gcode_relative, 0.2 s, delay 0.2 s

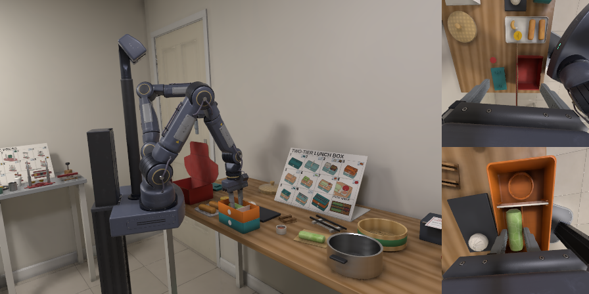R 400 -148 84, 5 2 -100, -93 -37 -6, 35. L 355 243 380, 0 0 -100, -94 -35 0, 110. Base. Camera 51 -1419 559, 22 96 -16, 97 -23 -5

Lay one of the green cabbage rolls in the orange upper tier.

T1 G91 G1 X-0.6 Y-0.3 Z1.0 A0.4 B-1.2 C0.1 S34.7
